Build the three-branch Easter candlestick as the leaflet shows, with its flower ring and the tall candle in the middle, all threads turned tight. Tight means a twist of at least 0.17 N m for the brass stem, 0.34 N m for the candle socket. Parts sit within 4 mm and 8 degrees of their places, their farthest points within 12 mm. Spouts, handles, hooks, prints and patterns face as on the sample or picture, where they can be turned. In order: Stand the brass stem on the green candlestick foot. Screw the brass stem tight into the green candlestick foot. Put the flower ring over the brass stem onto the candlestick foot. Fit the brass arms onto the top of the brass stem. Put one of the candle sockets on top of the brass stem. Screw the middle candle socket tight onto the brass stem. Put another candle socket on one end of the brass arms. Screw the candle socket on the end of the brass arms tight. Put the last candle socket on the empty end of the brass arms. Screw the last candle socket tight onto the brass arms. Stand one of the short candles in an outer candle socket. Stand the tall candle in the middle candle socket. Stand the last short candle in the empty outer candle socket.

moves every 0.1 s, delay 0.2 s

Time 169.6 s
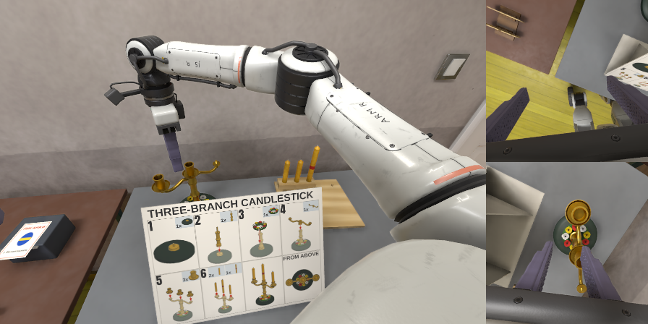C536 R460586362500600500445499583046e530523336 L404557282500600500579500562128e391502209 E462537

R557517509499464499500
R557519509499464499500
R556521509500463499500
R555523508500463500500
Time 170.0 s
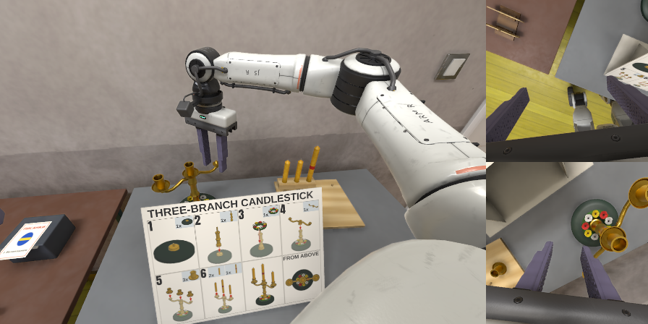C536 R485594366500600500409500541046e555528339 L404557282500600500579500562128e391502209 E462537

R554523508499463500500
R554525509499463499500
R553526509500464499500
R553527508500464500500
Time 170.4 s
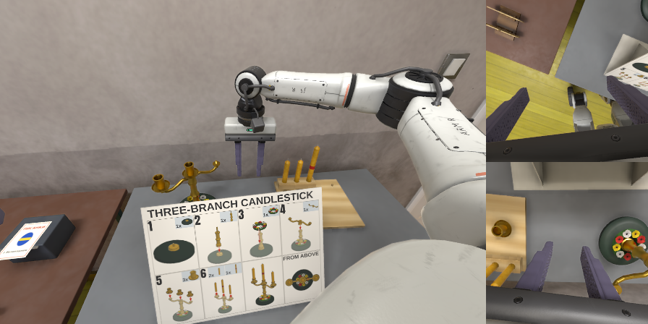C536 R510604370500600500401500486046e576534336 L404557282500600500579500562128e391502209 E462537

R552528508500463500500
R551530508500463500500
R549532508500465500500
R544532507500469500500
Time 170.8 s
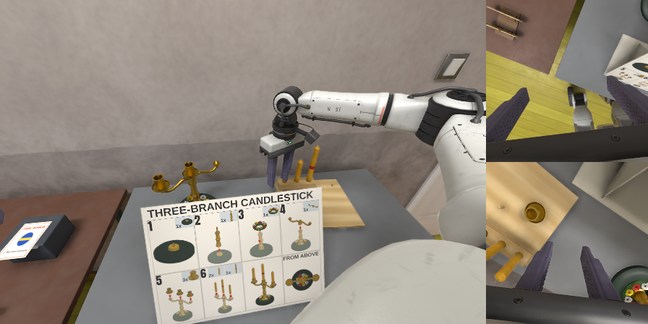C536 R533617374500600500424500435046e592540328 L404557282500600500579500562128e391502209 E462537

R536531506500473499500
R524526504500480499500
R513520502500487500500
R506511501500494500500
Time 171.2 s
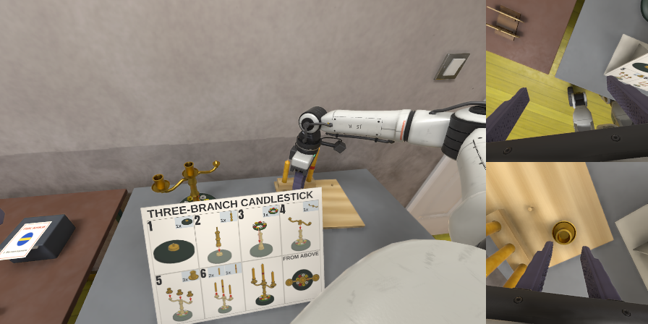C536 R549630376500600500455500411046e598543324 L404557282500600500579500562128e391502209 E462537

hold
hold
hold
R499505500
R499511500
